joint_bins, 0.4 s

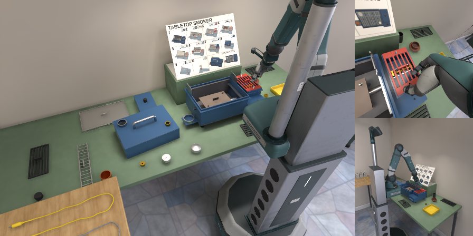R joints 11 11 144 6 48, 414 -32 189, -3 46 -89, 58 -71 -39, 24, tips 15 19 125, 16 74 126, 6 44 74. Torso joints 650. Base. Camera -532 672 960, 70 -18 -69, -28 -96 -3

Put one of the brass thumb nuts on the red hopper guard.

155 150 124 83 54 66 128 128 128 128 128 128 128 128 128 128 128 128 128
